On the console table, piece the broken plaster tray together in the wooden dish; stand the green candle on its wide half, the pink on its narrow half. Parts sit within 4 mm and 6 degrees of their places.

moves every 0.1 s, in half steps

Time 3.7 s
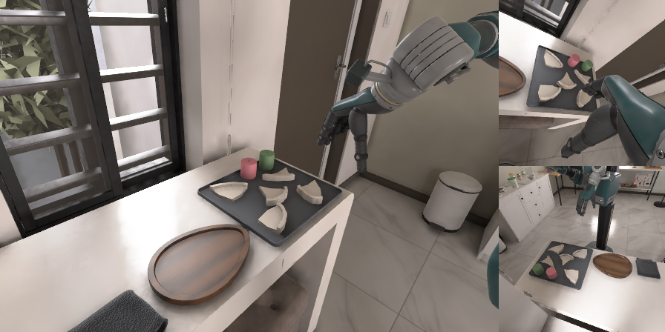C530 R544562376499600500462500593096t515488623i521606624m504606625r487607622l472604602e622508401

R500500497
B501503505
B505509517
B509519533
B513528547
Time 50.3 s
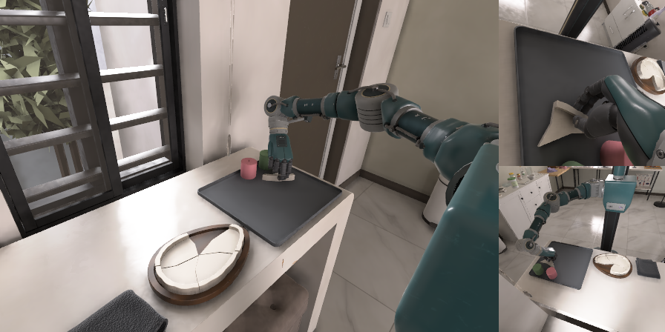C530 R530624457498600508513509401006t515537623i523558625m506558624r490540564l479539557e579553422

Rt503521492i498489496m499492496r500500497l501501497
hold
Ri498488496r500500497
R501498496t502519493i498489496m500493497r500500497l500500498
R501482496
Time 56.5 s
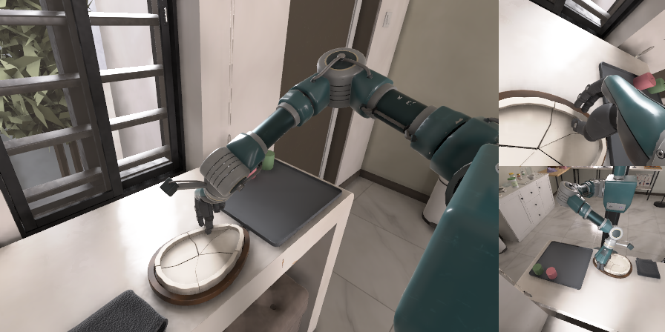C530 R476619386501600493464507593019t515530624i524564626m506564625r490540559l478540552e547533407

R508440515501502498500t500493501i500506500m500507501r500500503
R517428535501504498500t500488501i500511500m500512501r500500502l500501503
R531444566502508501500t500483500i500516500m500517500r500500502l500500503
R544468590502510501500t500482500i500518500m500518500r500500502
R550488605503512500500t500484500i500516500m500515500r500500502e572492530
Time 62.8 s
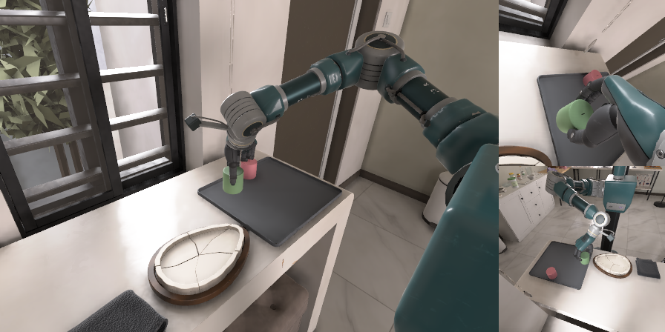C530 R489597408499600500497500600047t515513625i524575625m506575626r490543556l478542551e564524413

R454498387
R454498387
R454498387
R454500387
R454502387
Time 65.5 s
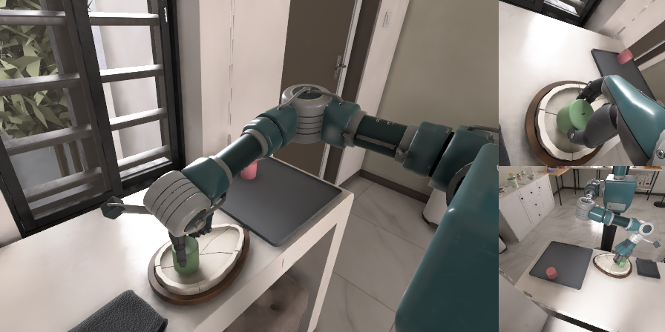C530 R469613359499600500496500600047t515512624i524575625m506575625r490543556l478542551e527549391

Rt500499500i500502500m500502500
Rt500498500i500502500m500502500
Rt500498500i500503500m500502500
R501500498t500495500i500507500m500507500r500499501l500499501
Ri500508500m500508500r500499502
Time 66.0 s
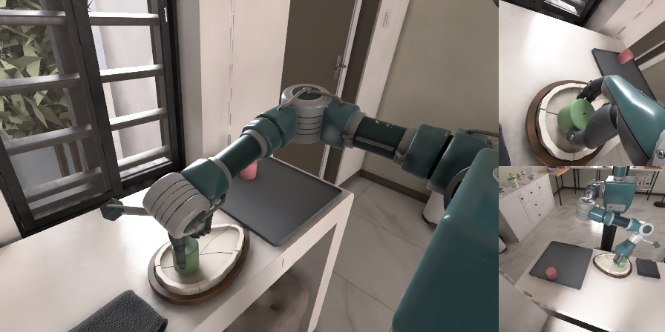C530 R469614359499600500496500600055t515509624i524579625m506579626r490543556l478542551e527549391

Rt500499500r500498506l501498505
Rr500499504l501499504
Rl501499506
Rr500498503l500499504
Rr500498503l500499504
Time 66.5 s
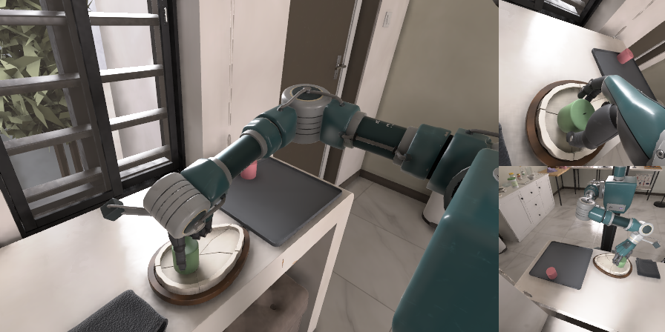C530 R469614359499600500496500600062t515508624i524585625m506585626r490541561l479540557e527549391

Rr500499503l500500502
Rr500500502
Rt500498500i500503500m501503500
R501496498t500495500i500505500m501505500r500501502
R501492498e500510500
R501480498m500503500e502506504
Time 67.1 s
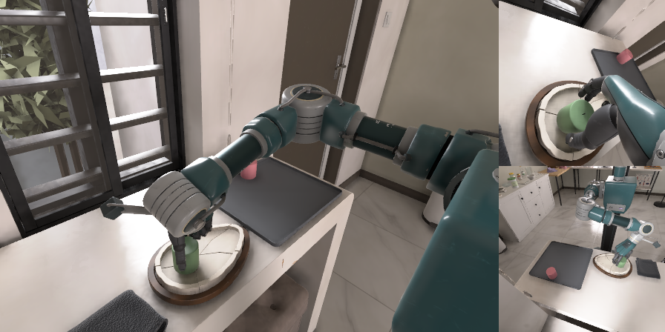C530 R469613359499600500497500600070t515504624i524589625m507589626r490540566l478539559e527549391

R501466498
R503454503e504464501
R507452514e513444506
R518454550e534420521
R530466586e559428545
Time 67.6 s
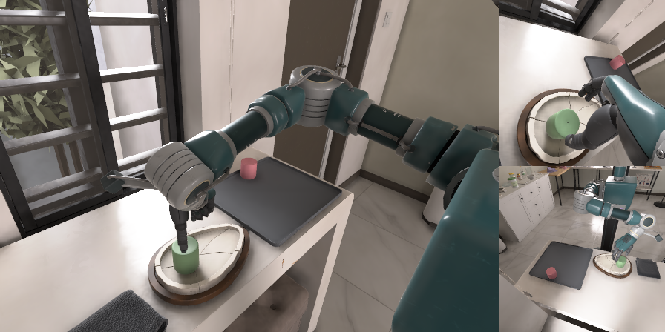C530 R469603362499600500496500600072t515503624i524590625m506590626r490540566l478539559e531537393

R539482606e571462558
R541494613
R541498616
R539498615
R541500613
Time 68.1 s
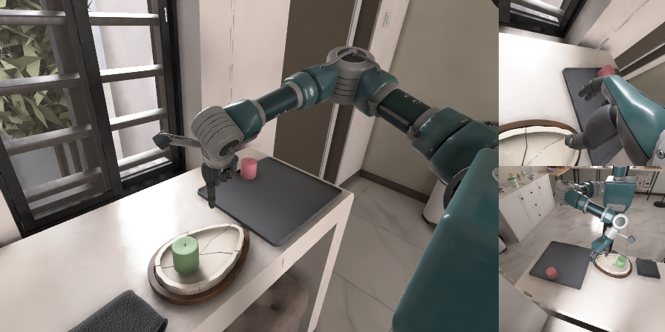C530 R480600395499600500496500600072t515503624i524590625m506590626r490540566l478539559e553532409

R541500613
R539498615
R539498615
R539498615
R539498615
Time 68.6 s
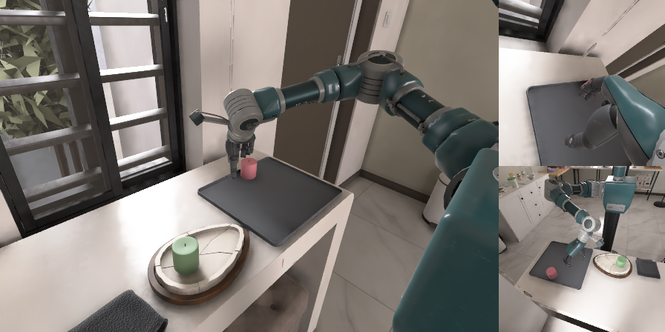C530 R491600428499600500496500600072t515503624i524590625m506590626r490540566l478539559e573534418

R541498613
R539502612
R537512608
R533524594
R524534562
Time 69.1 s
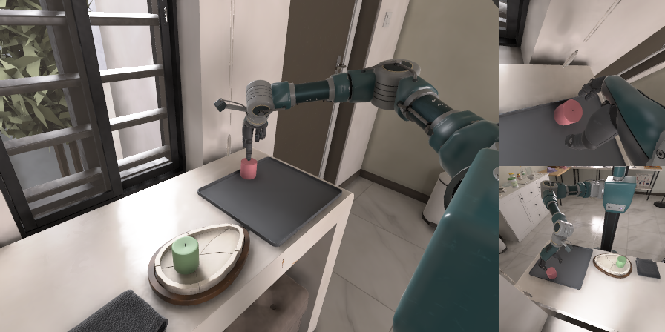C530 R501602458500600500496500600072t515503624i524590625m506590626r490540566l478539559e585539422

R511536527
R502524507
hold
hold
hold
hold
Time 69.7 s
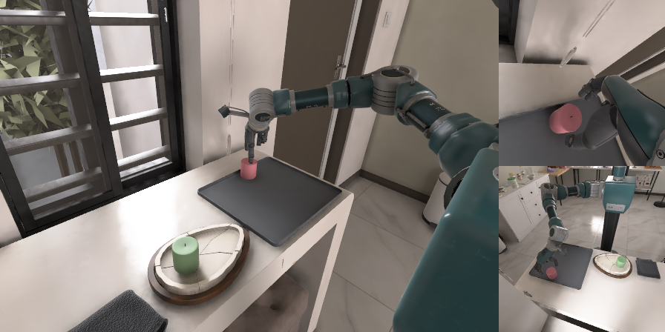C530 R502608462499600500496500600072t515503624i524590625m506590626r490540566l478539559e585541422

hold
hold
R500498494
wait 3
R500510497500502500500e492498501
R498524499
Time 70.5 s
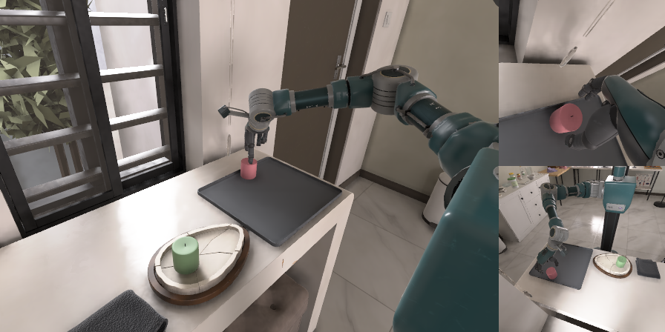C530 R502609462499600500497500600072t515503624i524590625m506590626r490540566l478539559e584541422

R498538499
R500542497
R501532496500500500500
R501520496
R500508497
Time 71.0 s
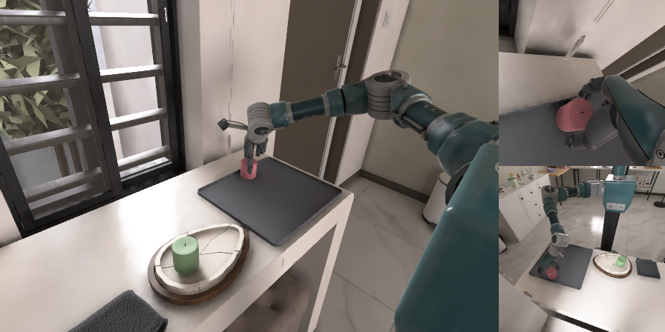C530 R502618462499600500497500600072t515503624i524590625m506590626r490540566l478539559e583545422

hold
hold
Rt500503500i500497500m500497500
Rt500508500i500491500m500492500
Rt500512500i500487500m500488500
Rt500511500i500488500m500488500
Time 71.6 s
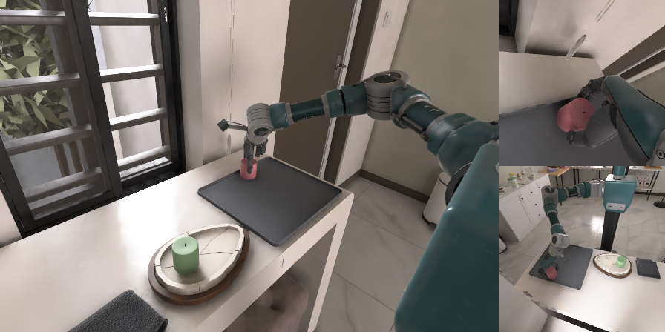C530 R502618462499600500497500600054t515512624i524580625m506581626r490540566l478539559e583545422

Rt500509500i500495500m500495500
Rt500499500i499500500
Rt501506500i499496500m500498499r500500499l501500499
Rt501513498i499492499m500493498r500500497l501500497
Rt501520497i499490499m500491498
Rr500500497
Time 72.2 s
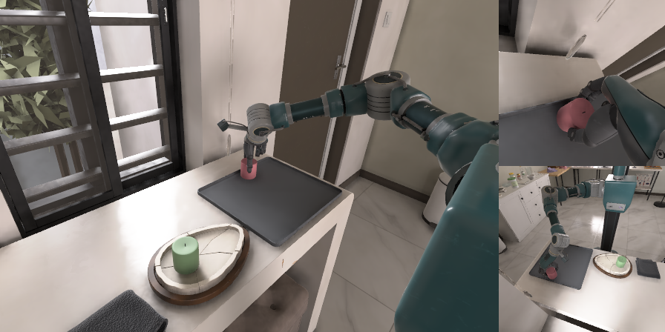C530 R502618462499600500497500600047t515515624i524577625m506577625r490540563l479540557e583545422

Rt501521496i499487498m500489498r500500497l500500498
Rl500500498
Rt502520497r500500497l500500498
R500496497t502518497i499489498m499491498r500500497l501501498
R501480496t502517497i499490498l501501498
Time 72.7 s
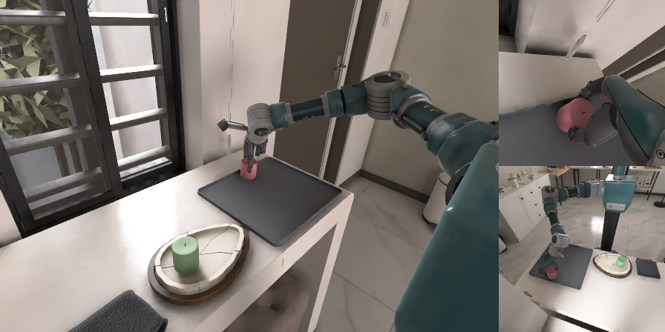C530 R502618462500600500497500600046t515515625i524576625m506576625r490540559l479540554e583545422

R499458492t501516497m499492498r500501497l500501498
R495436475t501515498i499491499l500500498
R489430451i499492499m500494498l500501498
R484446420r499501499l500501499
R479470398
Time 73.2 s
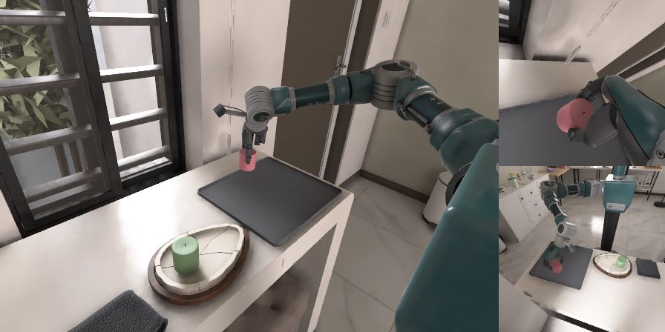C530 R500604449499600500497500600047t515514624i524576626m506576625r490541557l479542551e584538422

R478488387r499501499
R476496383t501516498r500502499
R477500381
R477500381e446490486
R477500381e437490481
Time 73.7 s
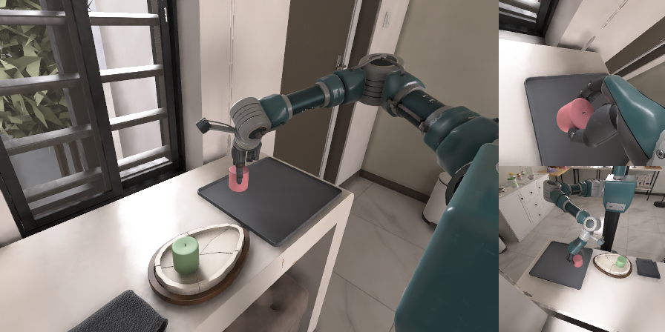C530 R494603421499600501497499600047t515514624i524576626m506576625r490543556l478542551e573535419

R476500380
R477500381
R476500383
R478500387
R479504395e427490456
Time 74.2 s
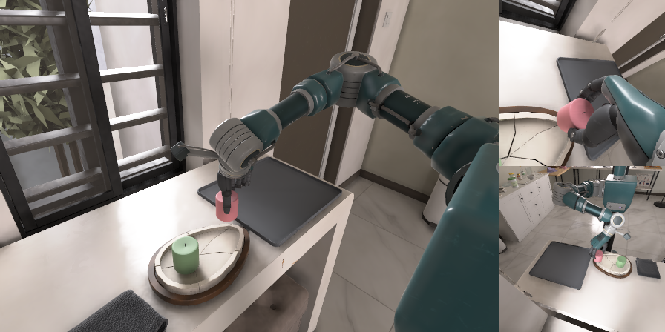C530 R488603386499600500497500600047t515514624i524576626m506576625r490543556l478542551e554534411

R485512422e441480458
R492516451e462488470
R497510476e483502489
Re495502496
hold
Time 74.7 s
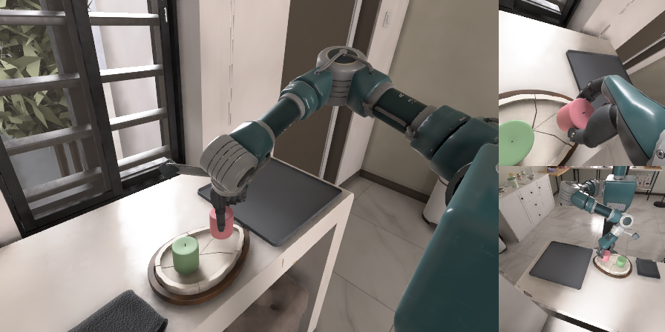C530 R486606377499600500497500600047t515514624i524576626m506576625r490543556l478542551e545532405

hold
R501516498
R504532498
R504534498
R503526497
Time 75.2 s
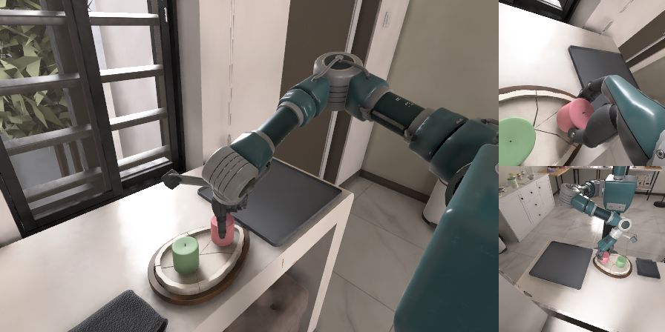C530 R486612378499600500497500600047t515514624i524576626m506576625r490543556l478542551e544535405

R500516497
R500508497501500498500t500512498i499494499m500495499
Rt500504500i500498500m500498500
Rt500499500i500501500m500501500
Rt500499500i500501500m500501500
Rt500498500i500502500m500502500
Rt500498500i500503500m500503500
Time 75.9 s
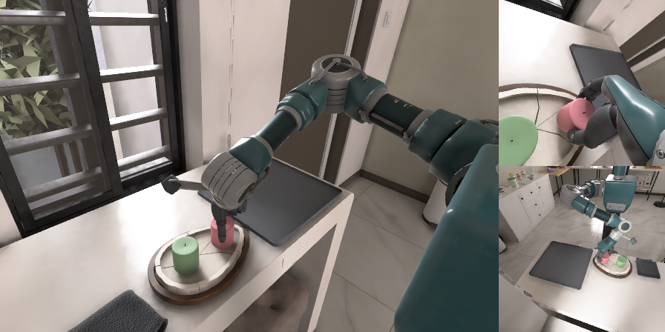C530 R486614378500600500497500600051t515512624i524578626m506578625r490543556l478542551e543536405

Rt500495500i500507500m500506500r500499501l500499501
Rt500495500i500507500m500507500r500499502l500498504
R500498497t500497500r500498506l500499503
Rr500499504l501498504
Rt500501500r500499507l501499504
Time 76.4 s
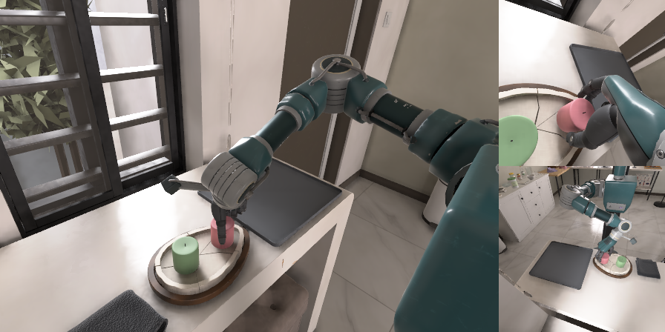C530 R486614378500600500497500600063t515507624i524585626m506585625r490541561l478539555e543536405

Rl501499504
hold
Rr500500502l500500502
hold
R500496497t500497500i499503500m500503500
R501478496t500492500i499508500m500509500
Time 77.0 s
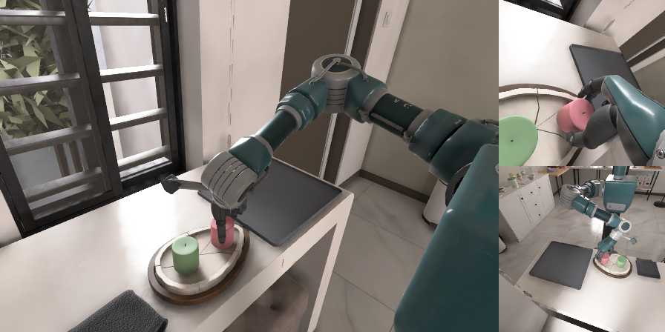C530 R486613378500600500497500600064t515507624i524587626m506587625r490541566l479539560e543536405

R504456495t500490500i500509500m500510500
R512428486i500507500
R524408475e520424488
R531400466e524398475
R533402465500500500500e530400471
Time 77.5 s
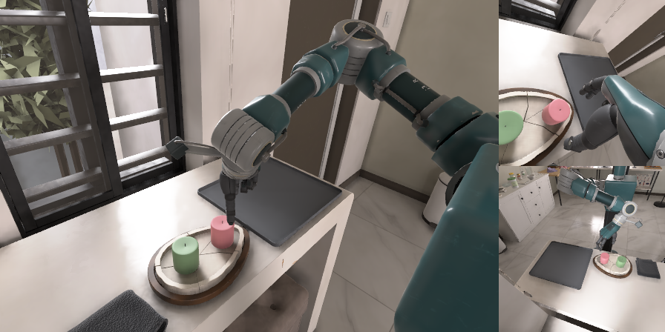C530 R492591372499600501497499600082t515498624i524595626m506595625r490541566l479539560e548520402

R527422471e529420472
R520446480e524440475
R510472488e511466483
hold
hold
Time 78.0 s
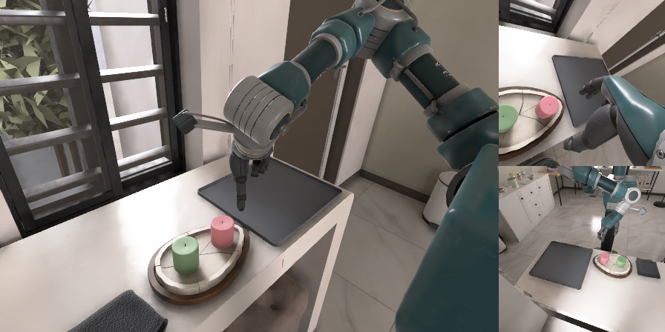C530 R496581369500600500497500600082t515498624i524595626m506595625r490541566l479539560e553506397

hold
hold
hold
hold
hold
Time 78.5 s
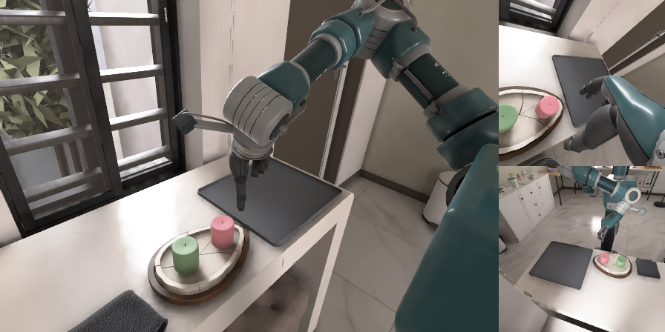C530 R496581369500600500497500600082t515498624i524595626m506595625r490541566l479539560e553506397

hold
hold
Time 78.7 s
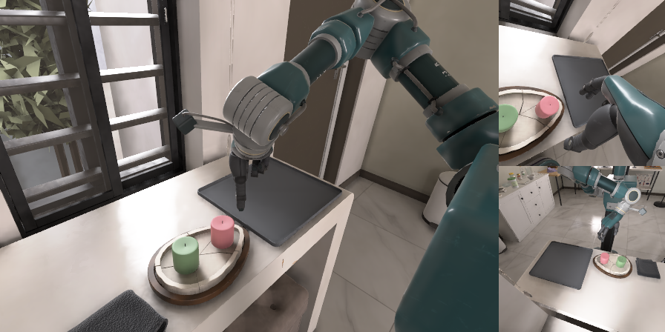C530 R496581369500600500497500600082t515498624i524595626m506595625r490541566l479539560e553506397

hold
R500498497
done
